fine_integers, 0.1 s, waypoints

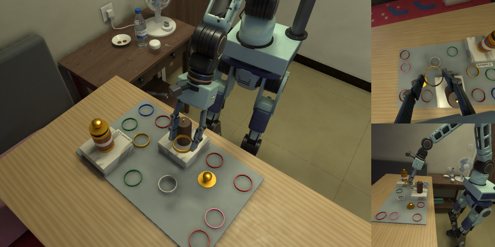R 614 28 189, 40 0 -92, 1 -100 1, 59. Base. Camera 1002 274 830, -53 -33 -78, -53 85 0
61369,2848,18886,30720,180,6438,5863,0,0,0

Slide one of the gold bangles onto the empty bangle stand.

55716,-509,20496,30648,-458,6281,5432,56,4,0
